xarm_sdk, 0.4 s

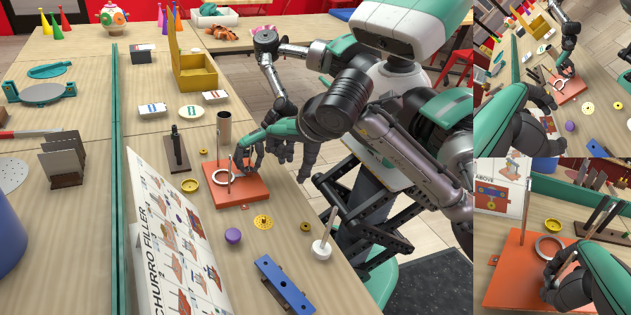R 448 -88 53, 10 31 -94, 95 -31 0, 19, tips 16 29 125, 23 60 125, 6 66 126, -10 41 65, -21 39 59. L 484 217 317, 0 0 -100, -3 100 0, 45, tips 15 -17 124, 23 -77 125, 6 -77 125, -10 -40 66, -21 -39 59. Base. Camera 736 607 690, -26 -74 -62, -95 30 4
right.set_servo_cartesian([448.2, -88.1, 52.6, -179.9, -19.2, 72.2])
right.set_gripper_position(169)
right.move_thumb(16.4, 28.6, 124.7)
right.move_index(23.4, 59.6, 125.4)
right.move_middle(6.3, 65.7, 126.0)
right.move_ring(-10.2, 40.5, 65.2)
right.move_little(-21.5, 39.3, 59.3)
left.set_servo_cartesian([483.7, 216.9, 317.0, 179.8, -0.1, -178.5])
left.set_gripper_position(395)
left.move_thumb(15.1, -17.1, 124.2)
left.move_index(23.5, -76.8, 125.1)
left.move_middle(6.3, -76.7, 125.1)
left.move_ring(-9.7, -39.9, 66.4)
left.move_little(-20.9, -39.5, 59.3)
base.move(0.0, 0.0, 0.0)

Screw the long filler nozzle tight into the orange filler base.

right.set_servo_cartesian([448.1, -88.3, 53.3, -179.8, -19.3, 64.5])
right.set_gripper_position(12)
right.move_thumb(17.7, 51.3, 117.1)
right.move_index(21.4, 49.0, 121.4)
right.move_middle(5.8, 55.9, 121.7)
right.move_ring(-10.2, 40.5, 60.8)
right.move_little(-20.2, 39.7, 55.0)
left.set_servo_cartesian([483.5, 217.2, 317.2, 179.8, -0.1, -178.5])
left.set_gripper_position(398)
left.move_thumb(15.3, -16.4, 124.0)
left.move_index(23.3, -76.7, 124.9)
left.move_middle(6.0, -77.2, 124.8)
left.move_ring(-9.8, -39.9, 66.5)
left.move_little(-20.7, -39.5, 59.3)
base.move(0.1, 0.1, 0.0)
